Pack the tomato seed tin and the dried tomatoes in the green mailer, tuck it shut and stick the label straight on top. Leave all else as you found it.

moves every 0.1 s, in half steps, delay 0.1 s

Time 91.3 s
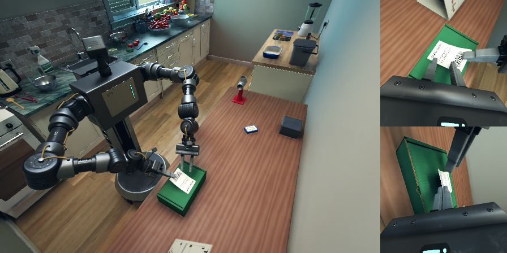C544 R475696368584554491549418471000e368633339 L489692369490574433402503518031e493623477

R495528504 L494536452
R498516501 L493542468
R500508500 L493544480499500498500
L494536489
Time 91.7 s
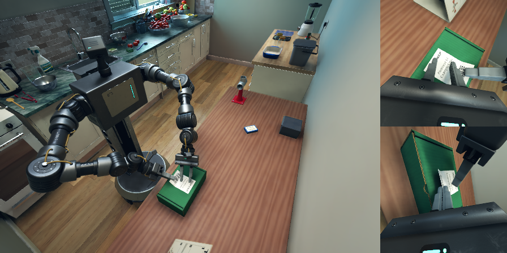C544 R474700368584554491549418471000e368636339 L488700362490574433402503518031e487631469

L496524495
L500512500
hold
hold
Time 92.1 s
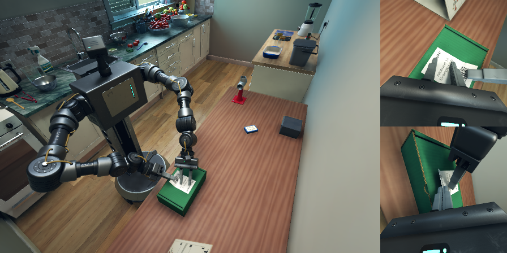C544 R474700368584554491550418471000e368636339 L488702361490573432402503518031e486633468

R501500502500500500512
hold
hold
L500506500
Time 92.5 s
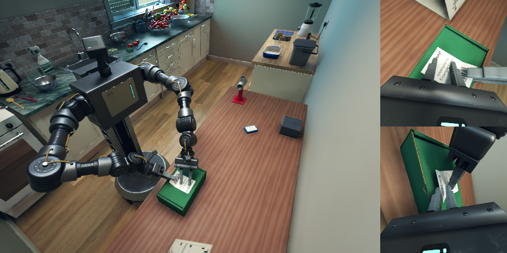C544 R474700368584554491549418471012e368636339 L488702361490573432402503518031e486633468

R495498504
R489498506
R480498507
R470496510
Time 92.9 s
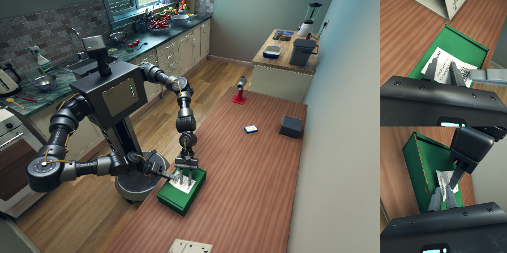C544 R472700369584554491549418471012e367636338 L488703361490573432402503518031e486633468

R458486491 L500504500
R451472457e433478487 L500500500
R455462429500500500538e420466490 L497492502
R467460422e428470494 L489482506
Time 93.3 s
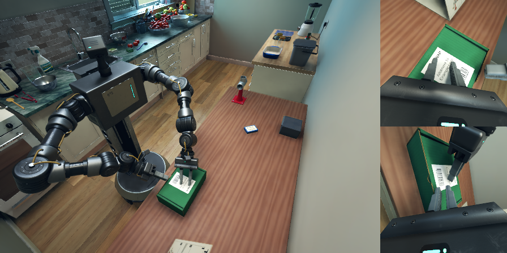C544 R463695362584554491549418471012e355632336 L487702361490573433402503518031e486632468

R482460429 L476480515
R493458433 L462490526
R496462441 L460502527
R497468450 L473514517
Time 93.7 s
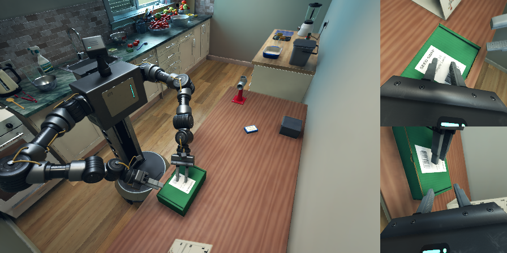C544 R461687349584554491549418471050e346628336 L481700365490573433402503518031e489629472

R497480465 L486518505
R500490480 L496518501
L500512500
hold
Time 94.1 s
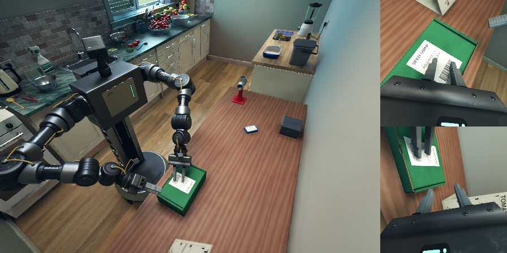C544 R460684344584554491549418471050e344627336 L479703366490573433402503518031e489630472

hold
L501506502
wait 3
L501500502
L504492505502500499529
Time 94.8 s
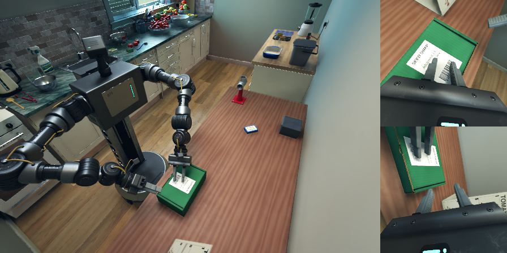C544 R460685344584554491549418471050e344627336 L479703366490573432402503518031e490631472

L506474515e507468512
L511454532
L517442557
L526440578
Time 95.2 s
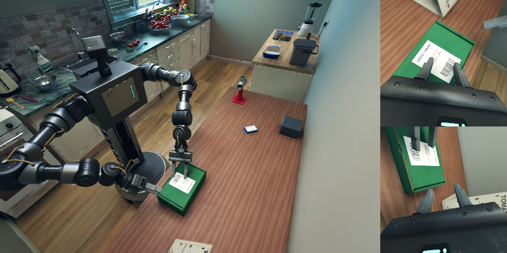C544 R460685344584554491549418471050e344627336 L481696371491573433402504518060e493623477

L532442586
L532446586
L523460565
L514474542
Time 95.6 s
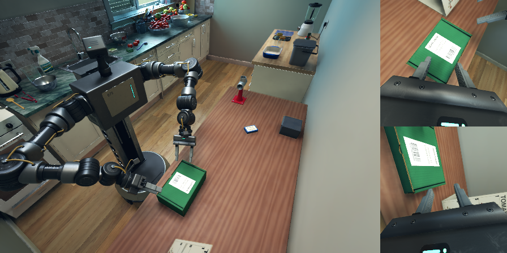C544 R461685344584554491549418471050e344627336 L487685387491573433402504518060e501614493

L504488519
hold
hold
hold
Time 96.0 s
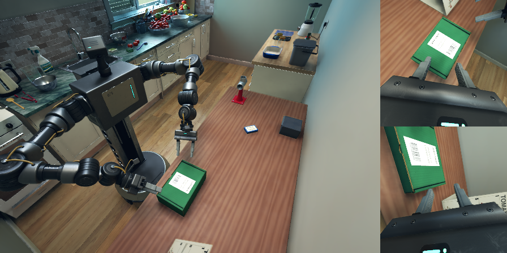C544 R460685344584554491549418471050e344627336 L488684390490573433402503518060e502613496

hold
hold
hold
hold
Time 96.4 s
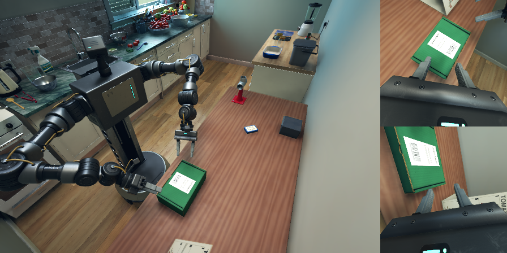C544 R460685344584554491549418471050e344627336 L488684390490573433402503518060e502613496

hold
hold
hold
hold
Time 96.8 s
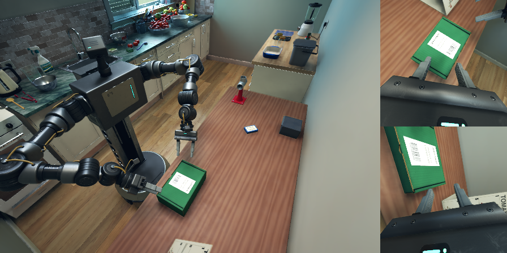C544 R461685344584554491549418471050e344627336 L488684390490573433402503518060e502613496

done
